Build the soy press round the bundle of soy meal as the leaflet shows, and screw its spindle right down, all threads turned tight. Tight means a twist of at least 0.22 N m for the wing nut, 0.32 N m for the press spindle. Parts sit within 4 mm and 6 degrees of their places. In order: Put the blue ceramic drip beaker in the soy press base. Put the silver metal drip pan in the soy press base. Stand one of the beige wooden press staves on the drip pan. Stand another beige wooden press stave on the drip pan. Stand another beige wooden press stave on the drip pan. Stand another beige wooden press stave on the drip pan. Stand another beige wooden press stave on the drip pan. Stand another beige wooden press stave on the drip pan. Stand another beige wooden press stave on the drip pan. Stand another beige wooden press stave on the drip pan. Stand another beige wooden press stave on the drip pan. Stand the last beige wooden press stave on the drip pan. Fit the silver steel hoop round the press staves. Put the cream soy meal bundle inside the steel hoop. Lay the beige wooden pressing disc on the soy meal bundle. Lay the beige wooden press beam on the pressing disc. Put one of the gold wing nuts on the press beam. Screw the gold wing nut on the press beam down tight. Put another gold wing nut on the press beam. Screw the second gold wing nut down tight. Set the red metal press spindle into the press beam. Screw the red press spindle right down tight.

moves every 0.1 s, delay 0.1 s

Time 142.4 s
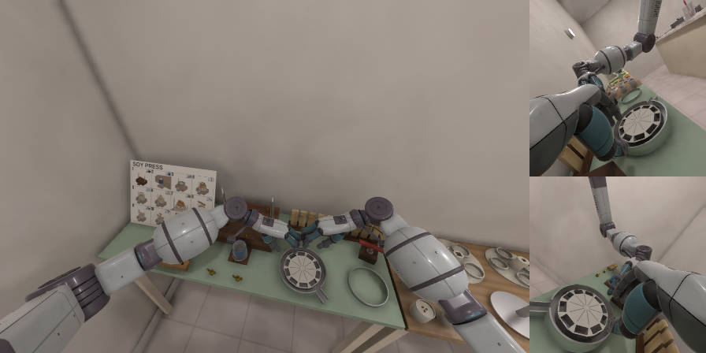C539 R545660353458591499409458494041t521525653i534590655m509585653e624633249 L520668349541591492410541516042t522474653i534410654m509413654e388624293 E506538

R491516517499484498500m501506501 Lm500497501
R495513507500492498500i500503500 L502494496500498500500m500495501
Ri500504500m500499500 L504486491501495500500m500494501
R498501499500500499500i500505501 L505483484501489501500m500493501
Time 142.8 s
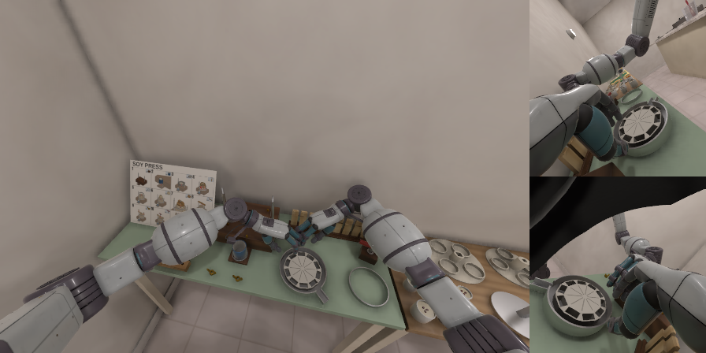C539 R542665358460591490412458475043t521525653i534587654m509592654e614631268 L521666348541591493410542514042t522474653i534410654m509413654e387624292 E506538

Ri500506501 L506487476500482501500m500493501
Ri500505501 L507491470500478500500
Ri500502500 L507493469500478499500m500499500
Ri500499500 L507495470500480499500m500502500
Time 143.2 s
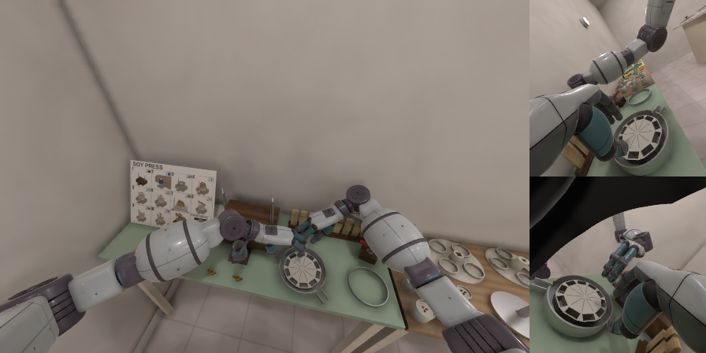C539 R542665359460591489412459476045t521526653i533592655m509591654e614631269 L523661339540592504409540490046t522474653i534410654m509406655e379623286 E506538

L508498472500481499500m500503500
L508501473501480500500e510535452
Ri500499500 L507504472501479500500e515537449
L507506471501478500500e518536447
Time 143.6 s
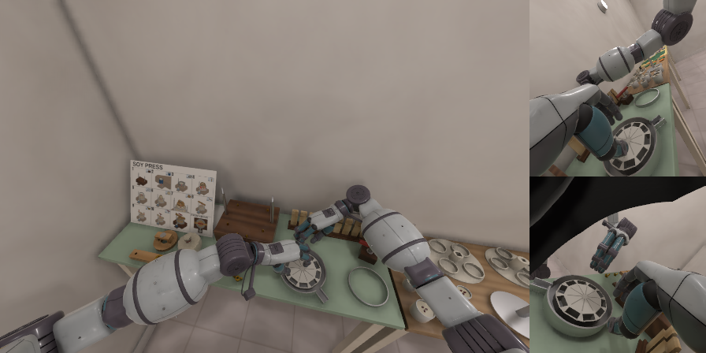C539 R542665359460591490412459476045t521526653i533591655m509590654e614631269 L526661328538591515416541465044t522474653i534410654m509409655e379633270 E506538

L507509473501480500500e523535446
L505512481501485500500e524530448
L502515489501490501500
L501510495
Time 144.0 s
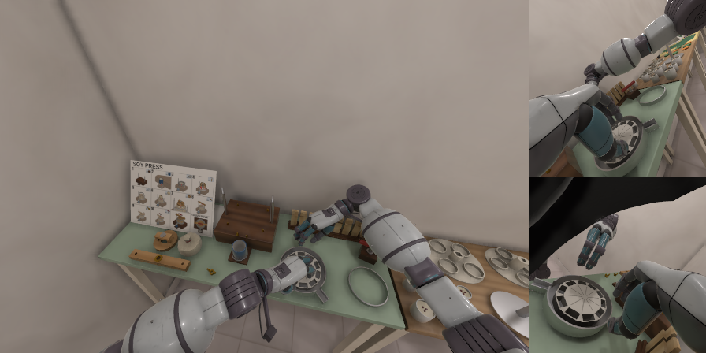C539 R542665359460591490412459476044t521526653i533591655m509590654e614631269 L528665319534591524427541445044t522474653i534410654m509409655e387647249 E506538

L500504499
L499501501500500500500
hold
L500500500
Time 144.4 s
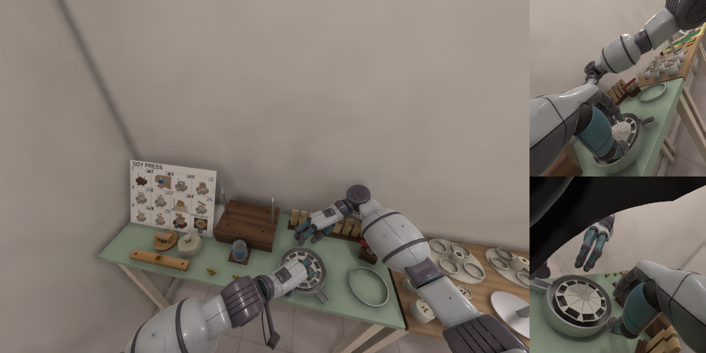C539 R542665358460591490412459476044t521526653i533590655m509590654e614631268 L528666318533591525428541444044t522474653i534410654m509409655e389649243 E506538

hold
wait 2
R500504500 L500504500
R500508500 L500508499
R500513499 L501512499
